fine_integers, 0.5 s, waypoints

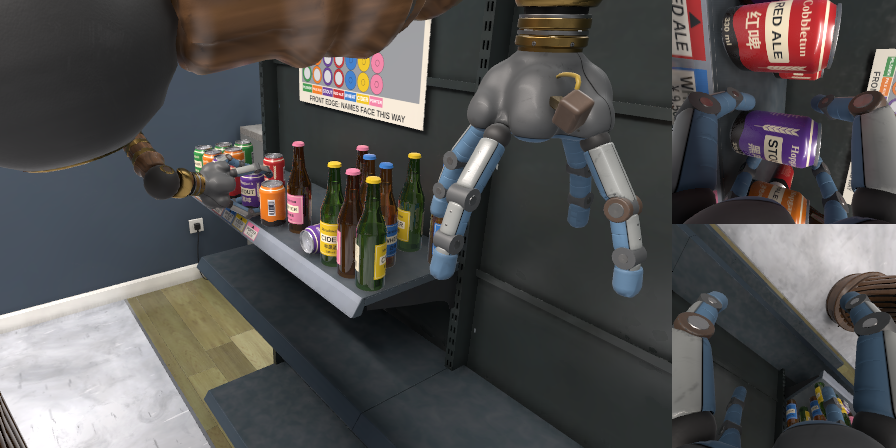R 504 -646 299, 0 0 -100, 0 100 0, 195, tips 0 -110 179, 109 0 179, 0 109 179, -109 0 179. L 651 293 67, 94 21 -27, 3 74 68, 107, tips 0 64 178, 66 -1 179, 0 -63 179, -63 0 178. Base. Camera 81 -921 502, 53 76 -38, 82 -57 1
50373,-64581,29851,2,-31392,-27,19540,0,-10960,17892,10938,2,17899,0,10938,17899,-10940,2,17898,65120,29331,6688,5215,18278,6918,10694,0,6360,17842,6609,-65,17851,-40,-6294,17862,-6296,-43,17828,0,0,0

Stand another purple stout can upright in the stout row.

50343,-64575,29877,2,-31404,-13,19540,0,-10955,17894,10935,2,17900,0,10935,17900,-10935,2,17900,64714,29279,7845,6428,22618,5089,10732,0,6297,17841,6342,2,17854,-1,-6280,17865,-6259,5,17830,3,16,2
